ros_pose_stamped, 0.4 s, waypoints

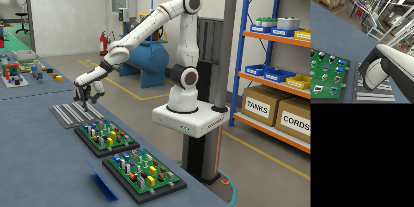R 533 -198 88, 9 -2 -100, 83 -55 9, 0, tips 30 63 114, 24 68 177, 9 62 105, -14 57 93, -32 55 84. Base. Camera 1356 882 605, -72 -60 -35, -64 76 3
pose: {position: {x: 0.5329, y: -0.1975, z: 0.0878}, orientation: {x: 0.880, y: 0.472, z: 0.036, w: 0.033}}
gripper: {position: 0.0000}
thumb: {thumb_x: 0.0296, thumb_y: 0.0625, thumb_z: 0.1141}
index: {index_x: 0.0244, index_y: 0.0680, index_z: 0.1768}
middle: {middle_x: 0.0086, middle_y: 0.0618, middle_z: 0.1055}
ring: {ring_x: -0.0140, ring_y: 0.0568, ring_z: 0.0935}
little: {little_x: -0.0320, little_y: 0.0553, little_z: 0.0845}
base: {forward: 0.0000, left: 0.0000, turn_left: 0.000}

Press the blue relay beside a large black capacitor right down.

pose: {position: {x: 0.5273, y: -0.2063, z: 0.0883}, orientation: {x: 0.848, y: 0.529, z: 0.029, w: 0.023}}
thumb: {thumb_x: 0.0303, thumb_y: 0.0634, thumb_z: 0.1138}
index: {index_x: 0.0249, index_y: 0.0672, index_z: 0.1768}
middle: {middle_x: 0.0086, middle_y: 0.0618, middle_z: 0.1054}
ring: {ring_x: -0.0141, ring_y: 0.0565, ring_z: 0.0940}
little: {little_x: -0.0313, little_y: 0.0551, little_z: 0.0847}
base: {forward: 0.0002, left: -0.0003, turn_left: 0.000}
